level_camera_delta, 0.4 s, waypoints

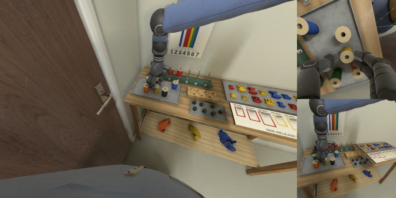R 54 466 529, 0 100 -1, -67 -1 -75, 41, tips 0 -33 176, 15 31 178, -15 31 178. Base. Camera 541, 0 76 65, 100 0 0

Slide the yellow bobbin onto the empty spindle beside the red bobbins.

R499513500500500501478t500505500i500494500m500492500 B500500500
